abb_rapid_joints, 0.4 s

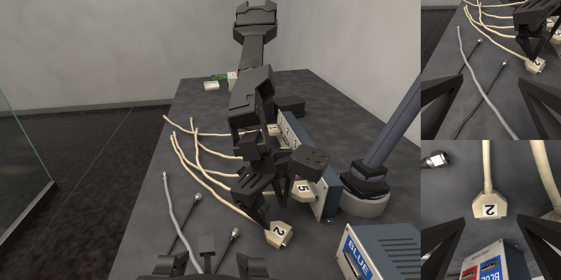R joints 66 32 79 20 62 -69, 215 31 57, -21 26 -94, -80 -60 1, 62. L joints 29 13 111 66 57 64, 356 127 115, -15 -79 -59, -97 24 -6, 66. Camera 372 306 414, -13 -84 -52, -98 20 -8
T_ROB_R: MoveAbsJ [66.1,31.6,78.6,19.8,61.9,-69.2], vmax, fine, tool0;
T_ROB_R: g_MoveTo 62.0;
T_ROB_L: MoveAbsJ [29.1,13.4,111.1,65.6,57.2,64.2], vmax, fine, tool0;
T_ROB_L: g_MoveTo 66.0;

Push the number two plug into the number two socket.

T_ROB_R: MoveAbsJ [67.0,33.5,78.7,20.0,59.4,-69.2], vmax, fine, tool0;
